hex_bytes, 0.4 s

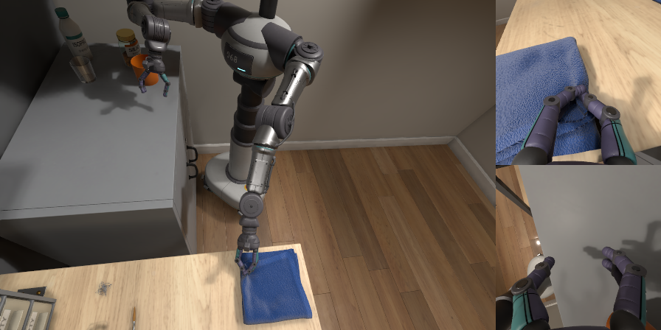R -239 512 607, -11 88 -46, -99 -7 9, 53, tips 0 -33 96, 8 31 97, -8 32 97. L 64 653 120, -1 58 -82, -97 19 15, 0, tips 0 5 97, 8 3 95, -8 -5 99. Camera 1480, 9 82 56, 99 -10 0

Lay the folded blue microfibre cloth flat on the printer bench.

8008008008008008005C68008008008008008008008008008337F97C581380F7D9FFF8007F27EE80080080080080D7F3
